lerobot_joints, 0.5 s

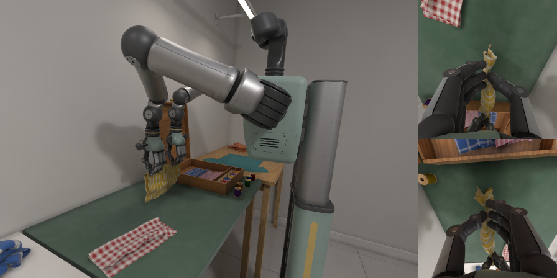R joints 114 22 -117 110 -66 15 6, 480 -86 157, 0 0 -100, -99 16 0, 0, tips 0 -9 144, 23 6 146, 0 9 146, -23 6 146. L joints 115 18 -119 105 -64 18 -14, 503 75 157, 0 0 -100, 99 -15 0, 0, tips 0 8 144, 23 -11 146, 0 -9 146, -23 -7 146. Torso joints 731. Base. Camera 60 796 437, 27 -95 -16, -96 -28 5
{"right_j1.pos": 114.2, "right_j2.pos": 21.7, "right_j3.pos": -117.0, "right_j4.pos": 110.5, "right_j5.pos": -65.6, "right_j6.pos": 14.8, "right_j7.pos": 5.8, "right_grip.pos": 0, "right_thumb_x.pos": 0.0, "right_thumb_y.pos": -8.8, "right_thumb_z.pos": 144.3, "right_index_x.pos": 23.0, "right_index_y.pos": 6.0, "right_index_z.pos": 146.5, "right_middle_x.pos": 0.0, "right_middle_y.pos": 8.5, "right_middle_z.pos": 145.7, "right_ring_x.pos": -23.0, "right_ring_y.pos": 5.7, "right_ring_z.pos": 146.0, "left_j1.pos": 114.9, "left_j2.pos": 18.1, "left_j3.pos": -119.4, "left_j4.pos": 104.5, "left_j5.pos": -63.5, "left_j6.pos": 17.8, "left_j7.pos": -14.5, "left_grip.pos": 0, "left_thumb_x.pos": 0.0, "left_thumb_y.pos": 8.2, "left_thumb_z.pos": 143.6, "left_index_x.pos": 23.0, "left_index_y.pos": -11.0, "left_index_z.pos": 146.4, "left_middle_x.pos": 0.0, "left_middle_y.pos": -8.6, "left_middle_z.pos": 145.7, "left_ring_x.pos": -23.0, "left_ring_y.pos": -7.2, "left_ring_z.pos": 146.1, "t1.pos": 731.5, "forward.pos": 0.0, "left.pos": 0.0, "turn_left.pos": 0.0}

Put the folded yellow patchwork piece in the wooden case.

{"right_j1.pos": 109.7, "right_j2.pos": 20.3, "right_j3.pos": -120.2, "right_j4.pos": 109.8, "right_j5.pos": -62.1, "right_j6.pos": 9.6, "right_j7.pos": 7.2, "right_grip.pos": 0, "right_thumb_x.pos": 0.0, "right_thumb_y.pos": -6.5, "right_thumb_z.pos": 142.7, "right_index_x.pos": 23.0, "right_index_y.pos": 6.1, "right_index_z.pos": 146.5, "right_middle_x.pos": 0.0, "right_middle_y.pos": 2.1, "right_middle_z.pos": 142.5, "right_ring_x.pos": -23.0, "right_ring_y.pos": 5.1, "right_ring_z.pos": 145.8, "left_j1.pos": 109.8, "left_j2.pos": 17.3, "left_j3.pos": -121.6, "left_j4.pos": 103.6, "left_j5.pos": -61.0, "left_j6.pos": 12.8, "left_j7.pos": -15.6, "left_grip.pos": 0, "left_thumb_x.pos": 0.0, "left_thumb_y.pos": 6.5, "left_thumb_z.pos": 143.0, "left_index_x.pos": 23.0, "left_index_y.pos": -11.1, "left_index_z.pos": 146.4, "left_middle_x.pos": 0.0, "left_middle_y.pos": -2.8, "left_middle_z.pos": 142.9, "left_ring_x.pos": -23.0, "left_ring_y.pos": -7.3, "left_ring_z.pos": 146.2, "t1.pos": 730.5, "forward.pos": 0.0, "left.pos": 0.0, "turn_left.pos": 0.0}
